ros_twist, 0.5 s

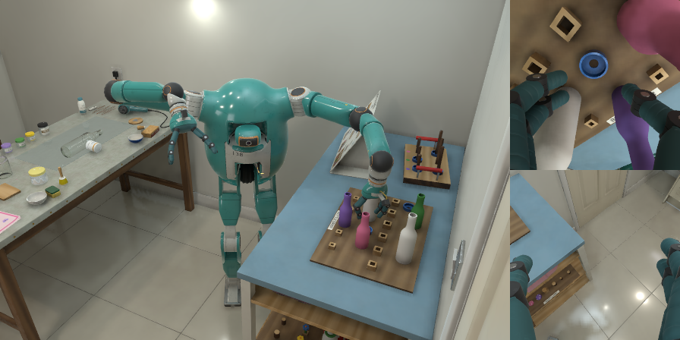R 532 -200 348, 72 27 -65, 35 -94 0, 126, tips 0 -75 146, 12 74 147, -12 74 147. L 573 409 97, -12 -1 -99, 17 -99 -1, 54, tips 0 36 146, 12 -36 146, -12 -35 147. Base. Camera 1798 -74 1037, -86 5 -51, 7 100 -1

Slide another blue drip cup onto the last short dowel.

right_twist: {linear: {x: 0.000, y: 0.000, z: 0.000}, angular: {x: 0.00, y: 0.00, z: 0.00}}
right_gripper: {position: 0.126}
right_thumb: {thumb_x: 0.000, thumb_y: 0.000, thumb_z: 0.000}
right_index: {index_x: 0.000, index_y: 0.000, index_z: 0.000}
right_middle: {middle_x: 0.000, middle_y: 0.000, middle_z: 0.000}
left_twist: {linear: {x: 0.000, y: 0.000, z: -0.021}, angular: {x: 0.00, y: 0.00, z: 0.00}}
left_gripper: {position: 0.055}
left_thumb: {thumb_x: 0.000, thumb_y: 0.000, thumb_z: 0.000}
left_index: {index_x: 0.000, index_y: 0.000, index_z: 0.000}
left_middle: {middle_x: 0.000, middle_y: 0.000, middle_z: 0.000}
cmd_vel: {linear: {x: 0.000, y: 0.000}, angular: {z: 0.000}}
